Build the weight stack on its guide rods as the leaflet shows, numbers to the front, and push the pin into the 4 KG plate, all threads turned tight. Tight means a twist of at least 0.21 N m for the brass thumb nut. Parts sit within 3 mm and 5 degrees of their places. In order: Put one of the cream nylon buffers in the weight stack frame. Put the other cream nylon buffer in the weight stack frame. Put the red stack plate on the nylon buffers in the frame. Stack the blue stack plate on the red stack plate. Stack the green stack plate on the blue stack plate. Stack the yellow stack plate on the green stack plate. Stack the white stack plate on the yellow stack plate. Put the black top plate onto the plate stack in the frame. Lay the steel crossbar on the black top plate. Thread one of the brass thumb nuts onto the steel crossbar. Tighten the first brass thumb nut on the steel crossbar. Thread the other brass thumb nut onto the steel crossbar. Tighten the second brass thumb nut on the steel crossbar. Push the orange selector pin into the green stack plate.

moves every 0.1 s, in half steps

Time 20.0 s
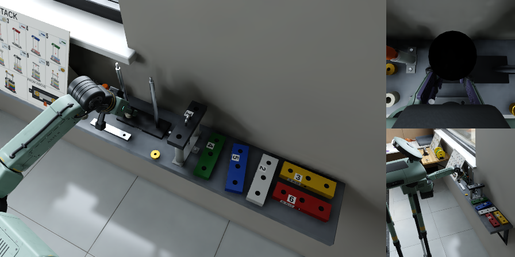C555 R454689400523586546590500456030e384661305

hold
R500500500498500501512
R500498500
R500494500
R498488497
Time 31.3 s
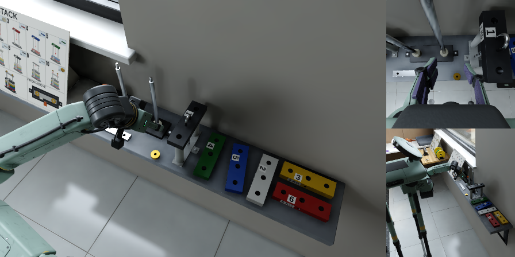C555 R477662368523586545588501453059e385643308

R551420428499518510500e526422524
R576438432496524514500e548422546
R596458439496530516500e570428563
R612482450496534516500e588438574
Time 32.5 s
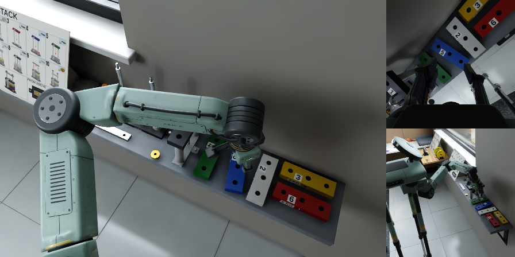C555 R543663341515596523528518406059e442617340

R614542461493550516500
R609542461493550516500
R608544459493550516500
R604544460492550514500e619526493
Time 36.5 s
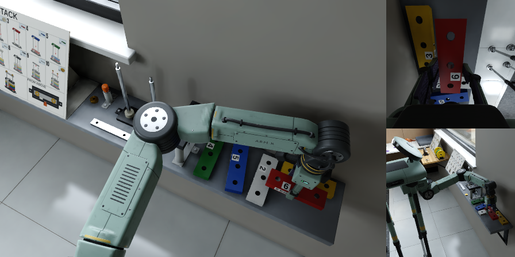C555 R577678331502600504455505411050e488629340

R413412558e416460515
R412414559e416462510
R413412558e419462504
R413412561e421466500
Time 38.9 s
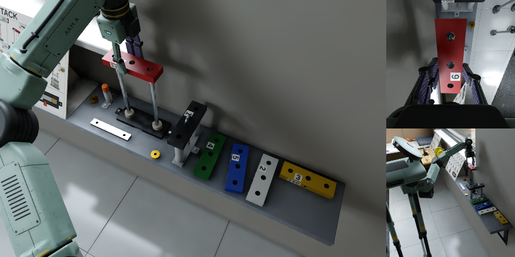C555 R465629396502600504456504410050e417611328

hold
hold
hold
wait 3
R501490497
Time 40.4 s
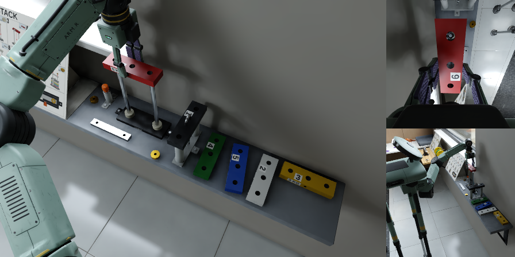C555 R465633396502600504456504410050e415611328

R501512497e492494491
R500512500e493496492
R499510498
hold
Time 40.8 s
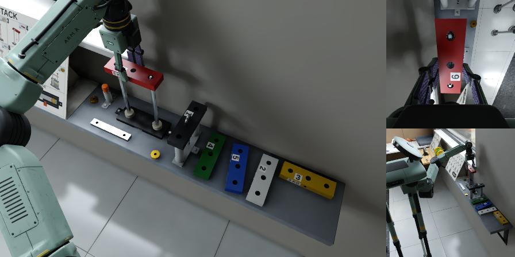C555 R465637396502600504456504410050e414611327

hold
hold
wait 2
R499520498502500499500
R499546498503500498500
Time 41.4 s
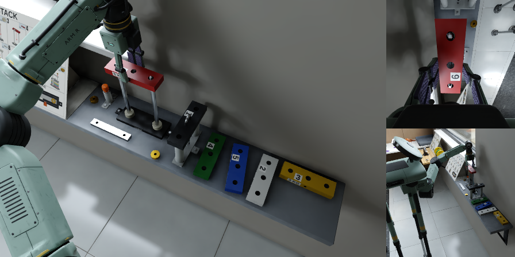C555 R465639396502600504456505410050e413613327

R499568498502500496500e469538495
R499572498502500496500e468542493
R501578497505500497500e468544493
R501578497e473542493
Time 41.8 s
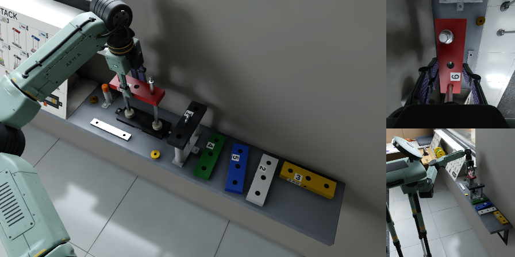C555 R465655396504600508456509411050e406622326

R499578498503500498500e479540496
R499582498e479546496
R499580498e486544499
R501580497e487542498
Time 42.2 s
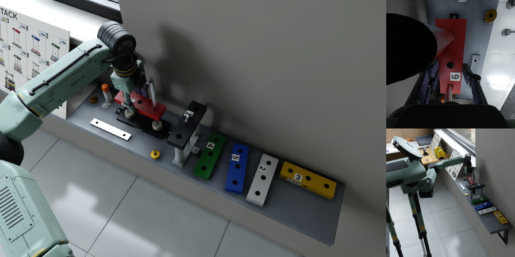C555 R465673395505599509456510411050e402631325

R499562498e493532500
R499544498e496524500
R499530498e498514501
R501520497e497510499
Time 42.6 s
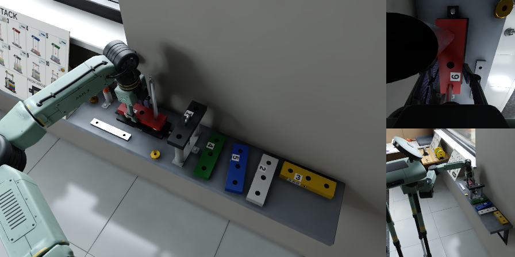C555 R465685395504600509456510411050e401637325

R499510498e497510499
Re500500500
hold
hold
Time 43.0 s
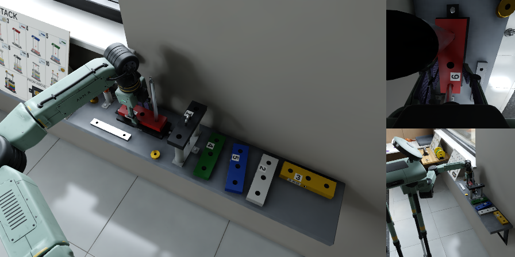C555 R465686395505600508456510411050e401637325

hold
R499502498501500502510
R499498498
R500494500
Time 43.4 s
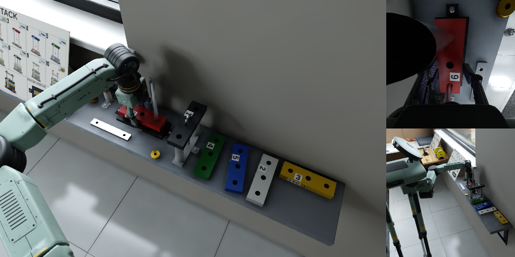C555 R465686395504600509456510411058e401637325

R500488500
R500476496
R495462487
R479462461
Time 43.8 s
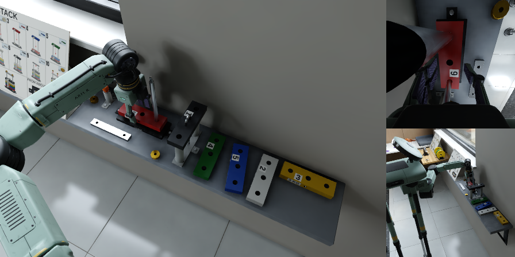C555 R464681394504599509456510411060e400635324

R468468433e455484455
R476468416499492498500e450482446
R498460413496482498500e466474458
R537454420494466497500e493468483
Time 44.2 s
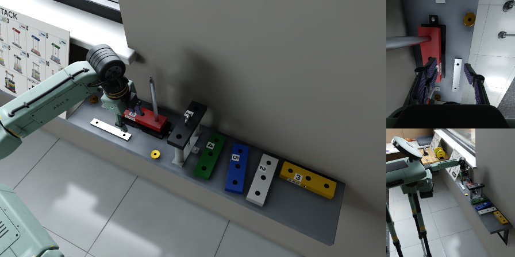C555 R460674379505599509462511408060e391631314

R573446427494450497500e519456509
R594444426492442495500e536444521
R595448425491440496500e543436521
R595452421491438496500e547436521
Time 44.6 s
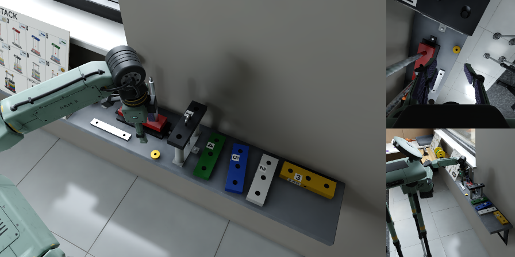C555 R477663363504600507500507400060e397620317

R596456418492440495500e549434515
R596466415492440495500e554446521
R600476413492436495500e565474539
R608498432491434496500e579502560
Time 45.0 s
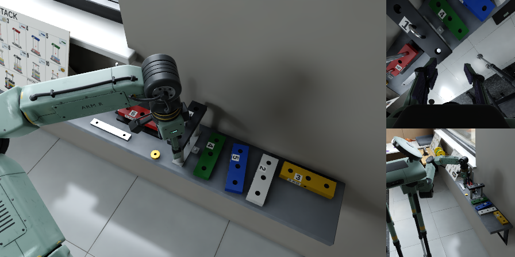C555 R497655346504600505543503410060e408609322

R615524455492432498500e596514569
R617546482492432498500e604518566
R619560502494434497500e606520558
R612568520494440497500e602544556
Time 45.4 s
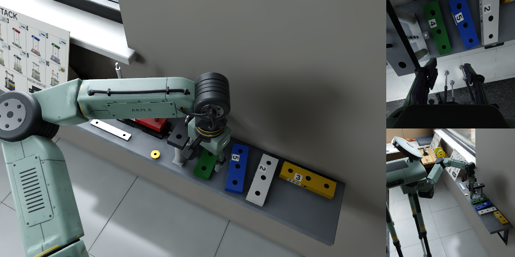C555 R521663341503600501580498440060e429612335

R602572528495446499500
R584566529496456498500
R565552527498466497500
R544538520498476497500
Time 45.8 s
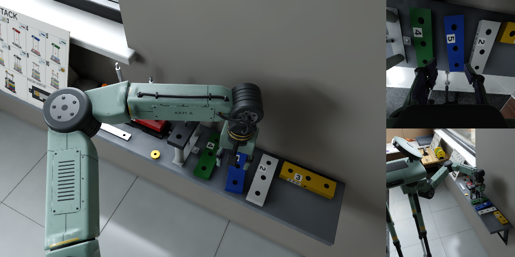C555 R538676346504600499595496470060e446620342

R530526515499486498500
R517512509502494499500
hold
hold
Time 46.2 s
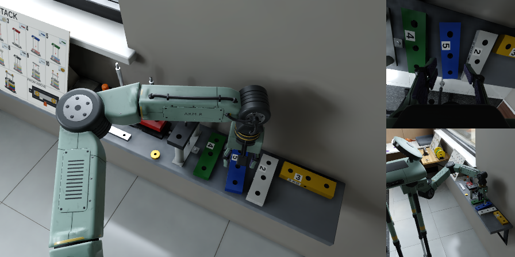C555 R543680348504600499597496476060e450621343

hold
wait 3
R498502501
hold
hold
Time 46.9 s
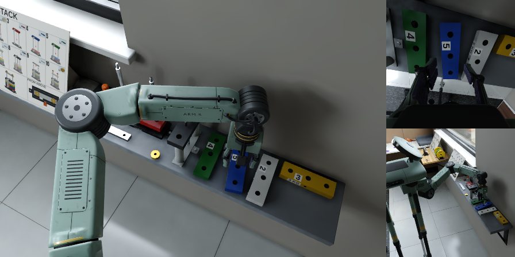C555 R542680348504600499597496476060e449621343

hold
R501520502500498500500
R502540503
R504550502e503520505
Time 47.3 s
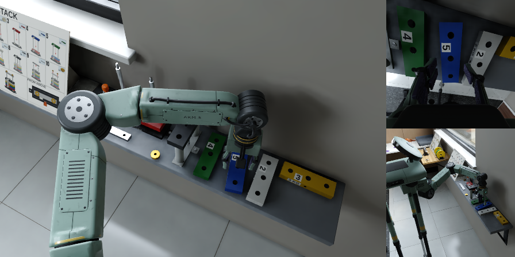C555 R542685349504600499597496477060e450624344

R503548501e500518504
R500542500e502514503
R500536500
R500522500
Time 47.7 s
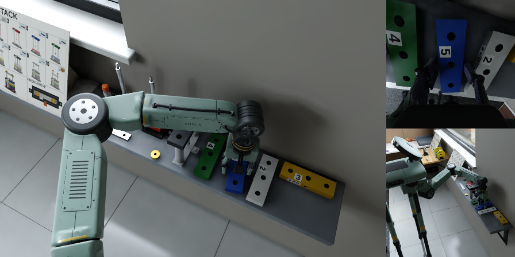C555 R543694349504600499597496477060e450627344

hold
hold
R500498500500500500479
hold
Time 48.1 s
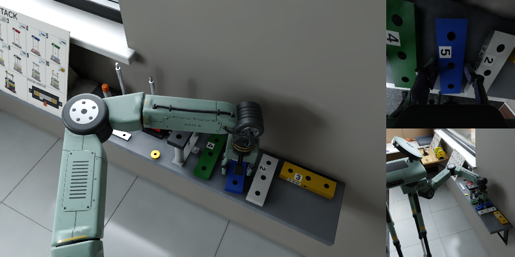C555 R543694349504600499597496477057e450627345

R500500500
hold
hold
hold
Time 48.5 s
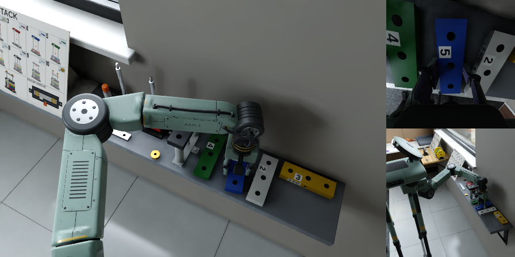C555 R543694349504600499597496477050e450627345

hold
hold
R498472501
R493442504500498500500
R478408513499490498500
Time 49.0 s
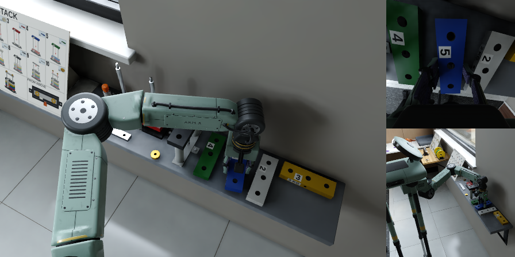C555 R542689349504600499597496477050e449626344

R460390523502482499500e463446480
R448382533502474499500e455440475
R443382533500472500500e456442473
R440384536500472500500e459446471
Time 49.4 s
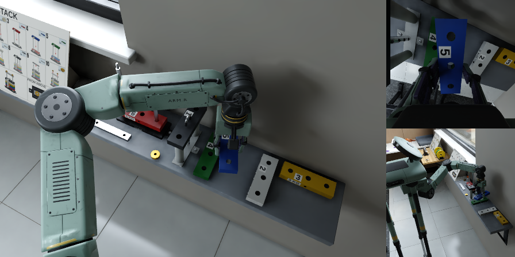C555 R532667355505600499600495494050e441615340

R440388536501472502500e464448470
R438390537501468502500e467450468
R434390541501466502500
R430396543503464501500e474480480
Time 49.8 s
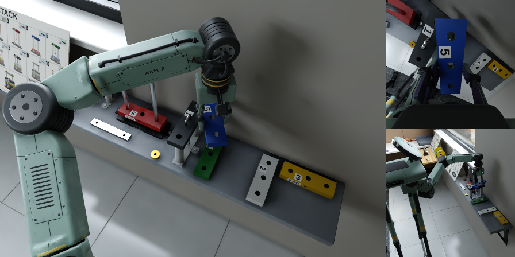C555 R519645363504600499599496516050e434605333

R428402547503462501500e476484484
R421414551500456500500e477474476
R415426557500450500500e477468472
R408454564503442501500e470478473
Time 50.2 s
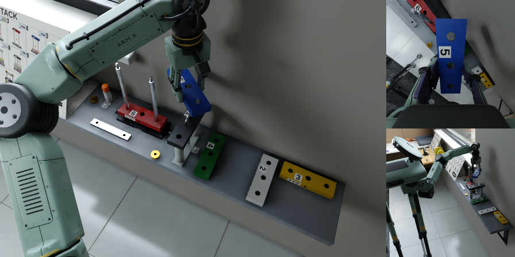C555 R503628373504600501589496546050e429601329

R405482568503438501500e468488477
R398500567501438502500e464496479
R398504563501444502500e469500483
R407506550503454501500e468502484
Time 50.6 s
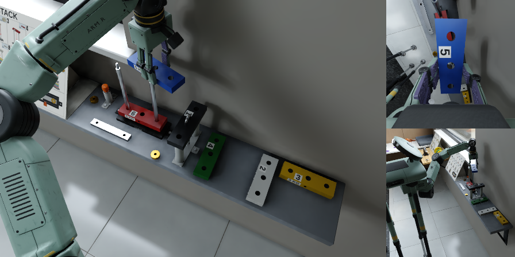C555 R482627387503600502561497579050e422600325

R422506537503464501500e473504486
R443502525501476502500e482502490
R462500515500486500500e489502493
R482496506500494500500e494500494
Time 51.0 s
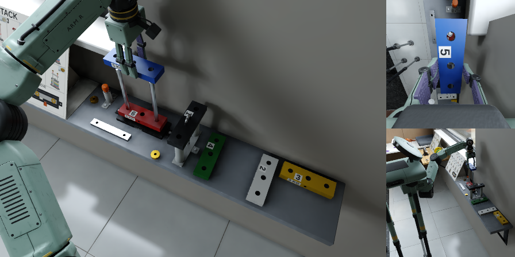C555 R469629393502600503544496590050e418601324

Re500496496
R501492497501500502500
hold
hold
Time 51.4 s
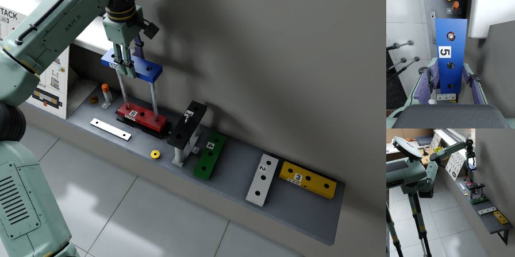C555 R468629394502600503543496590050e418601323

R503500501501500502500
R504508500
R504512500501500502500
R500512500
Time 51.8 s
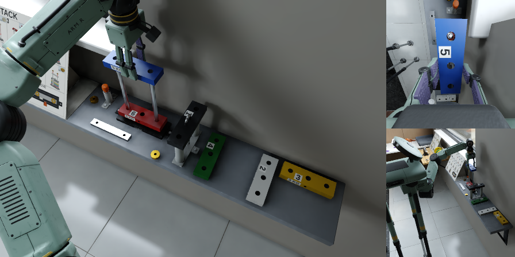C555 R469632394501600504543496590050e417602324

R499512498
R499512498
R499512498
R501510497
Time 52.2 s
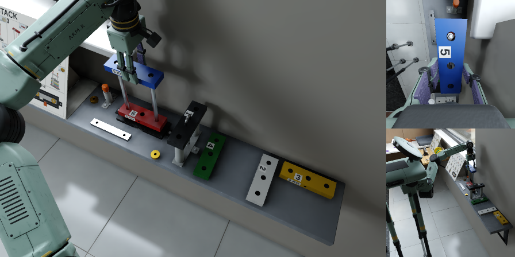C555 R469636394501600504543496590050e416604324

R501504497
hold
hold
R500492500
R500496500
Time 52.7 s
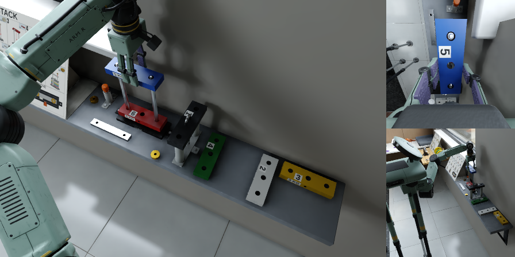C555 R469637394501600504544496590050e415605324

R500520500503500501500
R500550500506500499500e474522495
R500574500505500497500e465532493
R500578500504500495500e467536496
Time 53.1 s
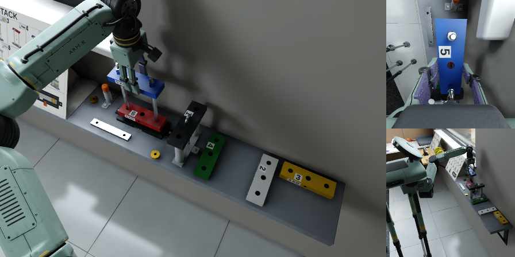C555 R469647394502600507544493590050e411609323

R500582500505500497500e470538497
R500582500505500497500e473538497
R500586500e477542500
R500594500e480542502
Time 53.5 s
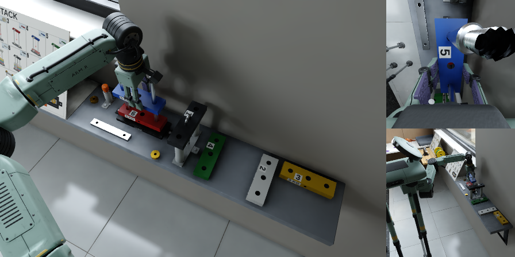C555 R469666393504600509544490589050e405617323

R500572500e488534503
R502554499e493526504
R502542499e494520501
R500524500e496512500
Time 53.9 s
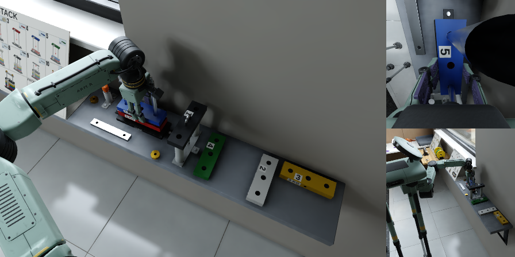C555 R469680394504600509544490589050e403624324

Re501502502
R500500500
hold
hold
R500502500501498497510
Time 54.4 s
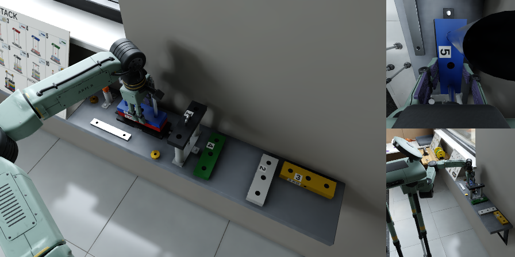C555 R469681393503600509544491589050e403624324

R500500500
R500494500
R499488498
R497476495
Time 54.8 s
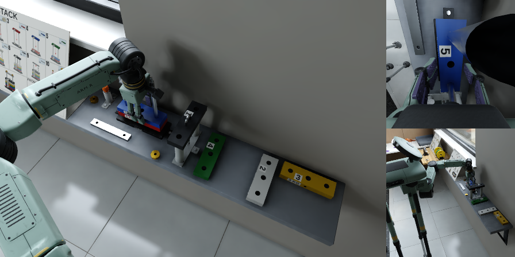C555 R469680393504599509543490590060e403624324

R495464487
R482462462e476476470
R469468435500502500500e457476451
R473464423500508500500e456476445
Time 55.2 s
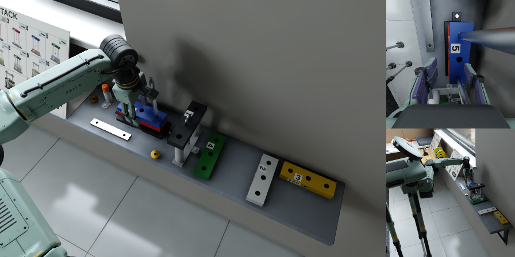C555 R465673386505599510544489589060e398620317

R492454423499518503500
R530438436498536504500
R563426449496552505500
R592428455496564505500e549470536
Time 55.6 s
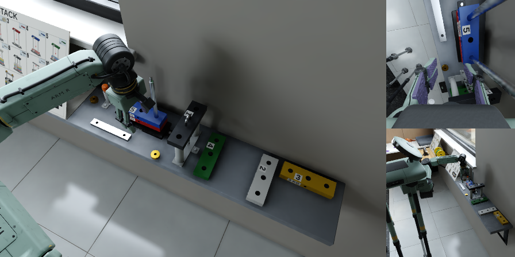C555 R470660372505600508563491577060e396614313

R606438456498568504500e562472547
R616454457498570504500e572482555
R621470457498568504500e580488557
R623490460497564502500e586498559
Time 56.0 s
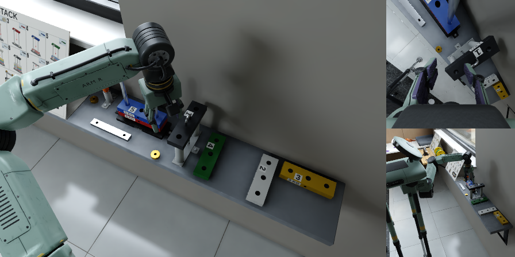C555 R493650363504600504592494538060e411610324

R626504461498566501500e592506557
R614526470498564501500e588520555
R604550476498564501500e583534551
R574576491497558499500e557548541
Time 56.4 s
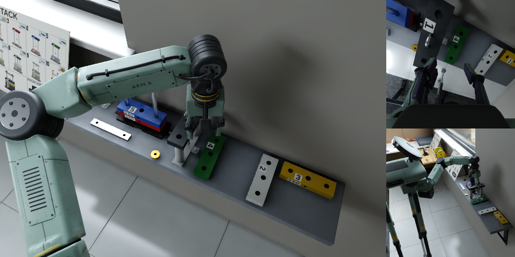C555 R518655356504600501599496491060e430613336

R542594505499548498500e532556530
R515596514499536498500
R497584518500524500500
R490562518502514499500
